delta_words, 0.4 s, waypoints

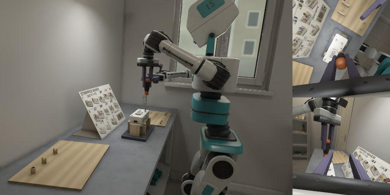R 13 157 1429, -49 6 -87, -87 -1 50, 55. L 15 177 1277, 1 100 2, 92 -2 39, 29. Base. Camera 486, 1 20 98, 100 -6 0

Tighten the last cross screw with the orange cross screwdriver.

R right 0 L right 2 up 1 near 2 ccw 53 close 28 B500500500
